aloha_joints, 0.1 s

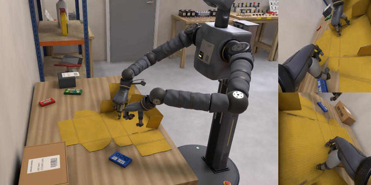R joints 52 22 -64 79 56 -54 -3, 591 -18 17, 0 0 -100, 63 78 0, 52, tips 15 0 125, 15 92 126, 7 43 73, -10 41 65, -21 40 59. L joints 60 52 -65 87 88 -48 -33, 614 228 111, 17 -3 -98, -55 82 -12, 33, tips 15 -14 111, 15 -80 112, 6 -44 74, -10 -40 66, -21 -39 60. Torso joints 680. Base. Camera 928 1199 778, -30 -84 -45, -95 32 4
[1.048, 0.901, -1.136, 1.513, 1.537, -0.830, -0.580, 0.35, 0.015, -0.014, 0.111, 0.015, -0.080, 0.112, 0.006, -0.044, 0.074, -0.010, -0.040, 0.066, -0.021, -0.039, 0.060, 0.907, 0.377, -1.121, 1.371, 0.978, -0.948, -0.061, 0.55, 0.015, 0.000, 0.125, 0.015, 0.092, 0.126, 0.007, 0.043, 0.073, -0.010, 0.041, 0.065, -0.021, 0.040, 0.059, 0.680, 0.000, 0.000, 0.000]

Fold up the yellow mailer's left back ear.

[1.019, 0.784, -1.075, 1.236, 1.746, -0.897, -1.061, 0.31, 0.015, -0.018, 0.110, 0.016, -0.074, 0.109, 0.006, -0.044, 0.074, -0.010, -0.040, 0.066, -0.021, -0.039, 0.059, 0.900, 0.360, -1.136, 1.324, 0.983, -0.950, -0.081, 0.58, 0.015, -0.002, 0.125, 0.015, 0.095, 0.126, 0.007, 0.043, 0.073, -0.010, 0.041, 0.064, -0.021, 0.040, 0.059, 0.679, 0.000, 0.000, 0.000]
